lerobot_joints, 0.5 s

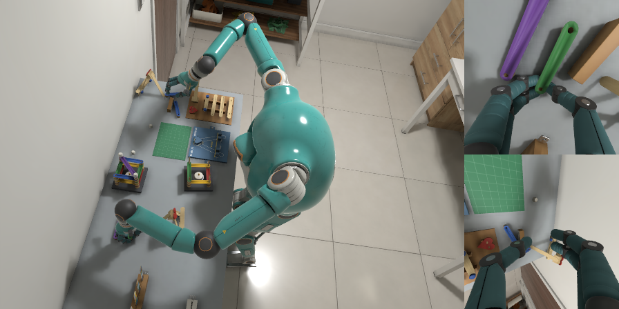R joints 78 93 -63 135 64 -73 70, 454 -306 205, 55 -8 -83, 84 0 55, 30, tips 0 -24 146, 12 23 147, -12 22 146. L joints 64 47 -45 68 -114 90 -130, 569 298 16, 1 1 -100, -92 -39 -2, 5, tips 0 13 145, 12 -9 146, -12 -9 146. Torso joints 471. Base. Camera 370 858 1421, -12 -57 -81, -99 1 14
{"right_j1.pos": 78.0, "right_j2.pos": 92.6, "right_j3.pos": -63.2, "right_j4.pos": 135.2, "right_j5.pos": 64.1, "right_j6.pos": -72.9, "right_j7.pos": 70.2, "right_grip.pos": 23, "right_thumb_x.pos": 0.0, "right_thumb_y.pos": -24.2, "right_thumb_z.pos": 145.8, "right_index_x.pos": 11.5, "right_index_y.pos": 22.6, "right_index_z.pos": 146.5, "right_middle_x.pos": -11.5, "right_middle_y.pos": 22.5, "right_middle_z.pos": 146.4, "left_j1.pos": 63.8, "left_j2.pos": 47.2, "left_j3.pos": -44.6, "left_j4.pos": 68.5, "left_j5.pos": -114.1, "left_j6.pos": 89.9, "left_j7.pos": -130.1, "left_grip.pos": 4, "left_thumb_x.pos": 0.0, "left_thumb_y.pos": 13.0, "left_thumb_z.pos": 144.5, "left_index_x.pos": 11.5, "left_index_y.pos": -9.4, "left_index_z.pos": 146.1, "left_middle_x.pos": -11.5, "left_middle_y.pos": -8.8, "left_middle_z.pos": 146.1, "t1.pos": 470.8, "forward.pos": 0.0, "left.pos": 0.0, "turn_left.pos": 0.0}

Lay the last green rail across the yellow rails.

{"right_j1.pos": 78.0, "right_j2.pos": 92.7, "right_j3.pos": -63.1, "right_j4.pos": 135.2, "right_j5.pos": 64.2, "right_j6.pos": -72.9, "right_j7.pos": 70.2, "right_grip.pos": 23, "right_thumb_x.pos": 0.0, "right_thumb_y.pos": -24.7, "right_thumb_z.pos": 145.9, "right_index_x.pos": 11.5, "right_index_y.pos": 22.7, "right_index_z.pos": 146.5, "right_middle_x.pos": -11.5, "right_middle_y.pos": 22.6, "right_middle_z.pos": 146.3, "left_j1.pos": 64.3, "left_j2.pos": 47.8, "left_j3.pos": -43.8, "left_j4.pos": 69.8, "left_j5.pos": -113.9, "left_j6.pos": 91.5, "left_j7.pos": -129.5, "left_grip.pos": 0, "left_thumb_x.pos": 0.0, "left_thumb_y.pos": -12.5, "left_thumb_z.pos": 131.1, "left_index_x.pos": 11.5, "left_index_y.pos": 8.9, "left_index_z.pos": 136.6, "left_middle_x.pos": -11.5, "left_middle_y.pos": 10.3, "left_middle_z.pos": 136.8, "t1.pos": 470.6, "forward.pos": 0.0, "left.pos": 0.0, "turn_left.pos": 0.0}
